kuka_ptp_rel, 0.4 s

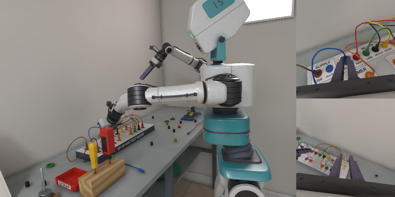R joints 123 68 -90 109 83 -81 41, 545 -339 1234, 70 1 -71, 1 -100 0, 24. L joints 90 14 -110 68 68 -32 41, 701 -9 930, 61 -37 -71, -52 -86 0, 11. Torso joints 390. Base. Camera 115 989 1324, 28 -94 -17, -96 -28 -6

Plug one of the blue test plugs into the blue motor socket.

R: PTP_REL {A1 -0.04, A2 -0.04, A3 -0.02, A4 -0.07, A5 -0.01, A6 0.04, A7 -0.03}
R: GRIP(24.5)
L: PTP_REL {A1 -1.28, A2 -0.35, A3 -0.13, A4 -0.91, A5 -1.06, A6 0.80, A7 0.32}
L: GRIP(0.0)
